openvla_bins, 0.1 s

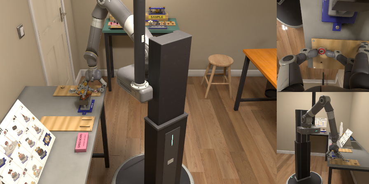R -303 -7 1911, 1 85 53, -100 0 2, 20, tips 0 -26 158, 30 117 163, 0 17 160, -30 120 161. Base. Camera 1863, -1 -84 -54

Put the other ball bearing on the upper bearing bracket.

127 117 121 128 128 128 9 128 128 128 128 128 128 128 128 128 128 128 128 128 128 128
